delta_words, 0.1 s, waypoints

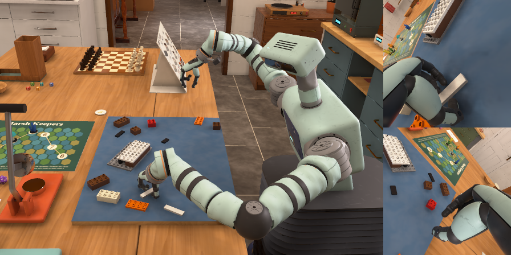R 8 565 1326, 0 100 0, -100 0 -4, 11, tips 13 23 104, 13 56 105, 5 37 63. L -113 760 896, 0 100 0, 72 0 -69, 16, tips 14 -19 90, 14 -59 91, 5 -36 63. Base. Camera 775, 2 50 87, 100 -3 0

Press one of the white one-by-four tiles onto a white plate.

R right 0 open 1t500501500i500500500m500500500 L down 3 tipaway 0 close 1t500499500i500500501m500501499 B500500500
